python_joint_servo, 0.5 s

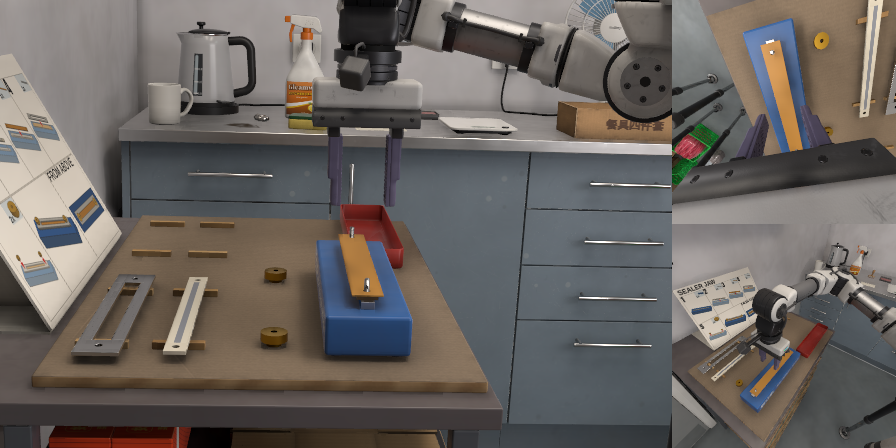R joints 6 102 -82 109 -76 94 -4, 536 353 154, -1 0 -100, 95 31 -1, 46. Torso joints 648. Base. Camera 316 1296 349, 25 -94 -23, -96 -26 4
arm.servo_j([0.107, 1.772, -1.428, 1.907, -1.328, 1.635, -0.068])
arm.gripper.move(0.046)
torso.move(0.648)
base.move(0.000, 0.000, 0.000)

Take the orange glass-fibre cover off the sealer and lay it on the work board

arm.servo_j([0.168, 1.723, -1.485, 1.974, -1.390, 1.587, -0.077])
arm.gripper.move(0.056)
